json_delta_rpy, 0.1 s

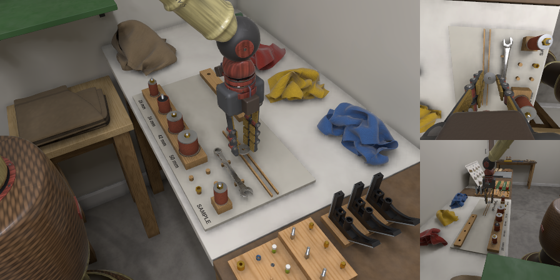R 613 -123 78, 1 0 -100, -100 -9 -1, 30. Base. Camera 310 -681 705, 27 67 -69, 90 -43 -7

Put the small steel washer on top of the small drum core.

{"arm": {"position": {"x": -7.7, "y": 21.7, "z": 5.5}, "rotation": {"roll": 0.1, "pitch": -0.2, "yaw": 3.1}, "grip": 0.19}}
